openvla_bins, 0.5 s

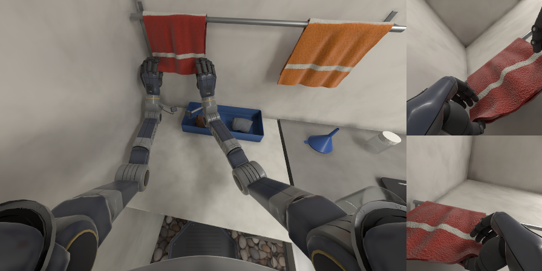R -26 -298 587, -29 -91 31, 10 -35 -93, 36, tips 15 21 125, 21 73 126, 4 70 126, -13 71 122, -27 75 109. L -199 -319 615, 16 -93 33, 6 34 94, 35, tips 15 -22 124, 21 -72 126, 4 -71 125, -13 -72 121, -27 -73 110. Base. Head 0 52. Camera 883, 0 -61 -79

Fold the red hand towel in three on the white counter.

126 133 128 121 130 127 80 128 129 128 128 124 128 128 127 128 128 127 128 128 128 128 127 133 127 121 128 130 76 128 124 128 128 128 128 128 130 128 128 127 128 128 128 128 128 128 128 128 128
